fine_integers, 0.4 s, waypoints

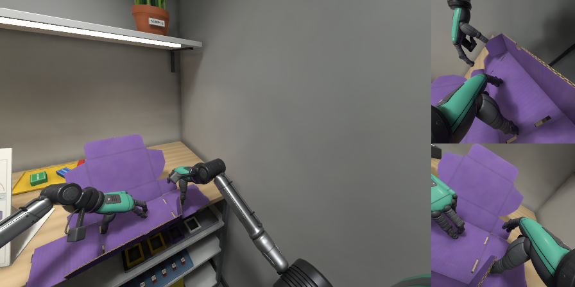R 632 -140 70, 19 23 -95, 96 17 23, 92, tips 17 -6 125, 24 101 125, 6 101 126, -10 40 66, -21 39 60. L 607 38 14, 22 2 -98, -17 98 -2, 96, tips 15 13 123, 24 -108 123, 6 -107 125, -10 -40 66, -21 -39 59. Base. Head -26 17. Camera 150 -41 490, 81 -42 -42, -43 -90 6
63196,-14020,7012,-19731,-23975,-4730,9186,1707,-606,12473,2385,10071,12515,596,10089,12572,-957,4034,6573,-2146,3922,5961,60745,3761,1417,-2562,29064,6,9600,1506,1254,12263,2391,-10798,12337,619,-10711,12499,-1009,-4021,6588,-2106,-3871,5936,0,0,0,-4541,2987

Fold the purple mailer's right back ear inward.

67199,-19888,4080,-18923,-24576,-3518,9255,1507,-706,12473,2404,10056,12498,593,10109,12571,-961,4034,6523,-2130,3923,5966,60585,3872,591,-2672,29202,-12,8947,1908,655,12363,2472,-11143,12097,720,-10108,12699,-1020,-4042,6614,-2073,-3872,5939,-27,-38,-2,-4565,3068
